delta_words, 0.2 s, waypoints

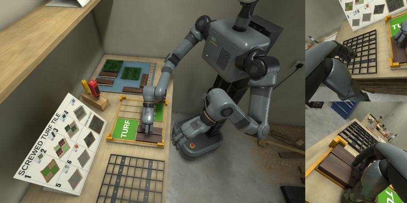R -18 820 464, -3 98 -20, -10 -20 -97, 55, tips 17 11 123, 27 82 125, 6 83 124, -13 40 67. L 149 633 317, 0 100 0, 93 0 38, 96, tips 17 13 122, 29 -106 123, 6 -107 125, -18 -107 121. Base. Camera 1726, 0 77 63, 100 0 0

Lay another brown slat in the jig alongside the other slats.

R right 1 up 1 open 1t500501500i500500500m500501500r500500499 L right 0 B500500500
